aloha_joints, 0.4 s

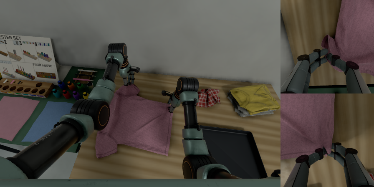R joints 13 -7 95 0 -101 18, 509 -172 842, 12 12 -99, 95 -29 8, 0, tips 0 -6 142, 12 7 145, -12 5 144. L joints 48 -14 49 0 -94 -8, 643 59 902, 3 -18 -98, -95 30 -9, 0, tips 0 6 143, 12 -6 145, -12 -5 144. Torso joints 760. Base. Head 0 54. Camera 127 -1 1511, 58 0 -81, 0 -100 0
[0.833, -0.252, 0.854, 0.001, -1.633, -0.134, 0.00, 0.000, 0.006, 0.143, 0.012, -0.006, 0.145, -0.012, -0.005, 0.144, 0.220, -0.119, 1.667, 0.000, -1.762, 0.308, 0.00, 0.000, -0.006, 0.142, 0.012, 0.007, 0.145, -0.012, 0.005, 0.144, 0.760, 0.000, 0.000, 0.000, -0.001, 0.948]

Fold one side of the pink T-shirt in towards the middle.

[0.704, -0.235, 1.156, 0.054, -1.768, -0.167, 0.00, 0.000, -0.013, 0.131, 0.012, 0.010, 0.136, -0.012, 0.009, 0.137, 0.177, -0.115, 1.740, 0.020, -1.742, 0.295, 0.00, 0.000, 0.013, 0.131, 0.012, -0.009, 0.137, -0.012, -0.010, 0.136, 0.760, 0.000, 0.000, 0.000, -0.001, 0.947]
